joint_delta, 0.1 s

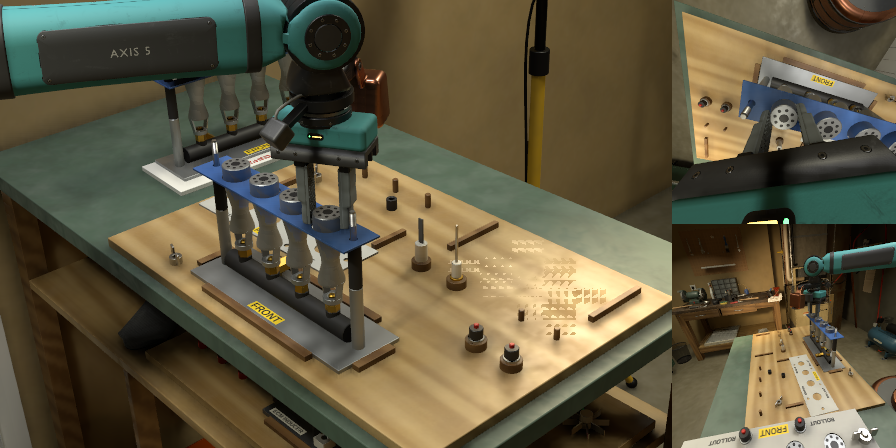R joints 12 1 91 0 88 -56, 659 -131 1032, -1 0 -100, -69 73 0, 35. Camera 218 -1101 1608, 37 79 -48, 89 -44 -5

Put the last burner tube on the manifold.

R501499502503497498516
